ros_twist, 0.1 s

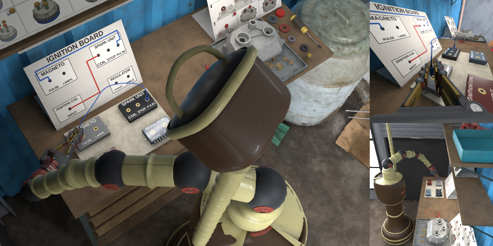R 504 520 92, 76 -61 -23, -62 -78 1, 12. Base. Camera -270 424 1619, 42 -19 -89, -25 -96 8

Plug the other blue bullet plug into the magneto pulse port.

twist: {linear: {x: 0.010, y: -0.016, z: -0.001}, angular: {x: -0.04, y: 0.03, z: 0.06}}
gripper: {position: 0.008}
cmd_vel: {linear: {x: 0.000, y: 0.000}, angular: {z: 0.00}}
